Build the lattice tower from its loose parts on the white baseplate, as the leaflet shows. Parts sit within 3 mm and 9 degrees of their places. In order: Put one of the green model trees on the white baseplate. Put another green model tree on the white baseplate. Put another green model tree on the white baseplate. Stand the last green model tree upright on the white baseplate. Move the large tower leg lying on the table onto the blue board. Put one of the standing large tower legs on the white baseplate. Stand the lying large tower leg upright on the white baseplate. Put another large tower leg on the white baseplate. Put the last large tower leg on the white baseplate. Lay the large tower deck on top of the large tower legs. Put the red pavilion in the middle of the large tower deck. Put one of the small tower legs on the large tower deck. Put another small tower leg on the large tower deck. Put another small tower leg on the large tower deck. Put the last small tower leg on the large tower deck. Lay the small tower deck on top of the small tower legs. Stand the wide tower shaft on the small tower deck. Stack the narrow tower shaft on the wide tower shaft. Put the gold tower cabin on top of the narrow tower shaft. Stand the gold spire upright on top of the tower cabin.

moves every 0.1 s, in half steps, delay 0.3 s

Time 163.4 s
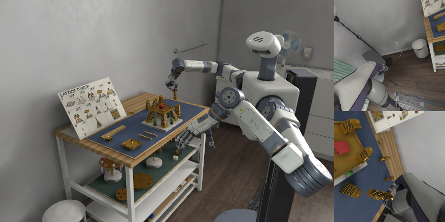C523 R515648697540584536413522545004t515533624i516559625m507545563r490542556l478542551e593610695 L527623463500600500600500501096t515512623i521394624m504394625r487393622l472396602e604618414

R449476399500508500500
R449478401498508498500e406478449 Le500502500
R451488405500506500500e417464448
R458502418500506500500e434460454
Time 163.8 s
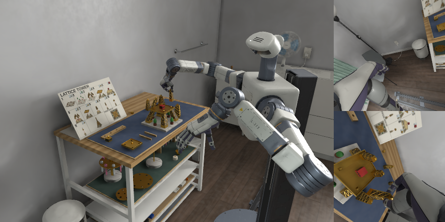C523 R506643673542584534416522550004t515533624i516559625m507545563r490542556l478542551e575611689 L527623463500600500600500501096t515512623i521394624m504394625r487393622l472396602e604618414

R471526441e455476466
R485540470498504500500e478488482
R495532491
hold
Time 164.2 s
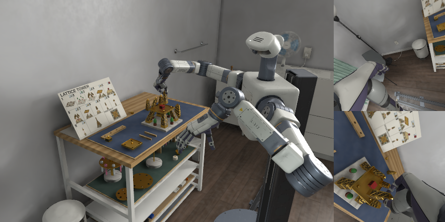C523 R497640655544584531419522554004t515533624i516559625m507545563r490542556l478542551e559606679 L527623463500600500600500501096t515512623i521394624m504394625r487393622l472396602e604618414

R500502500500500500500
hold
hold
R502510500502502504500
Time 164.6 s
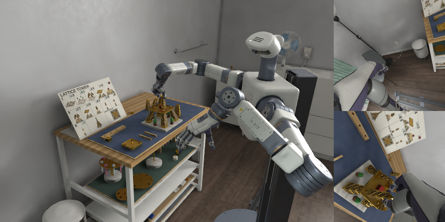C523 R495646651545584530420523555004t515533624i516559625m507545563r490542556l478542551e556604677 L527623463500600500600500501096t515512623i521394624m504394625r487393622l472396602e604618414

R504520500503502506500e506500505
R504522500503502506500e504494502
R500516500e504490502
R500514500
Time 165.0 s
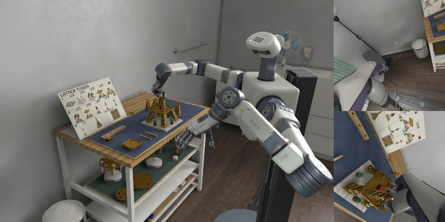C523 R495646651545584530420523555004t515533624i516559625m507545563r490542556l478542551e556604677 L527623463500600500600500501096t515512623i521394624m504394625r487393622l472396602e604618414

R500516500t503516495r500501500
R500516500
R500514500
R500510500
